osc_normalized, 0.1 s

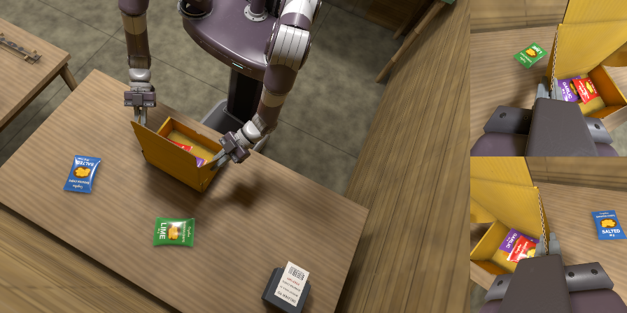R 518 -64 186, 66 48 -58, 59 -81 0, 7. L 477 213 184, 76 -30 -57, -35 -93 1, 7. Base. Camera 778 423 1114, -37 -17 -91, -58 81 8

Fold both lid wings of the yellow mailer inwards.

[-0.032, 0.040, -0.011, 0.013, -0.036, -0.184, 0.90, -0.024, -0.042, -0.011, -0.005, -0.040, 0.187, 0.91, 0.000, 0.000, 0.000]
